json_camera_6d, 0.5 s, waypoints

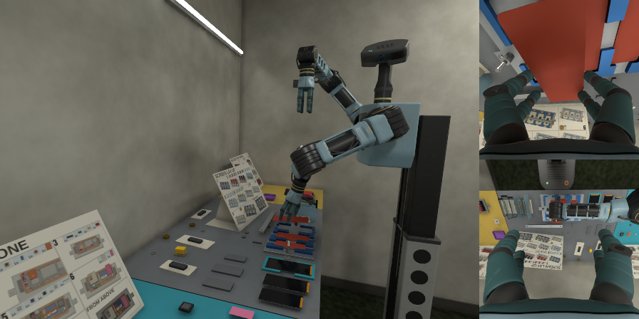R 274 -210 1092, -2 99 15, -31 14 -94, 112, tips 19 -66 131, 19 66 131, -19 66 131, -19 -66 131. L 223 263 1205, -26 92 28, -50 12 -86, 71, tips 18 43 131, 19 -44 131, -19 -39 131, -19 39 131. Base. Camera 521, 2 -99 -15
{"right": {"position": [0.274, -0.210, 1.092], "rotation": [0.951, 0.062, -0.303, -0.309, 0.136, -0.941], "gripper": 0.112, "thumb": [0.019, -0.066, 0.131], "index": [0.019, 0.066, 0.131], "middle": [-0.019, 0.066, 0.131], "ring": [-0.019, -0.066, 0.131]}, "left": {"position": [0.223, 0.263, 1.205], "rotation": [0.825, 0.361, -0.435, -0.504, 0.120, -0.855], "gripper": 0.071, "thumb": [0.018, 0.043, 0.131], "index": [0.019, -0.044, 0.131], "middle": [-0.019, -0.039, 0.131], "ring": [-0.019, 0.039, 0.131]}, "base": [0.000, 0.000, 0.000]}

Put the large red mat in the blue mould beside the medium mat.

{"right": {"position": [0.275, -0.210, 1.093], "rotation": [0.951, 0.063, -0.303, -0.309, 0.135, -0.942], "gripper": 0.112, "thumb": [0.019, -0.066, 0.131], "index": [0.019, 0.066, 0.131], "middle": [-0.019, 0.066, 0.131], "ring": [-0.019, -0.066, 0.131]}, "left": {"position": [0.254, 0.301, 1.247], "rotation": [0.824, 0.362, -0.435, -0.506, 0.125, -0.854], "gripper": 0.056, "thumb": [0.018, 0.040, 0.131], "index": [0.019, -0.041, 0.131], "middle": [-0.019, -0.039, 0.131], "ring": [-0.019, 0.039, 0.131]}, "base": [0.000, 0.000, 0.000]}
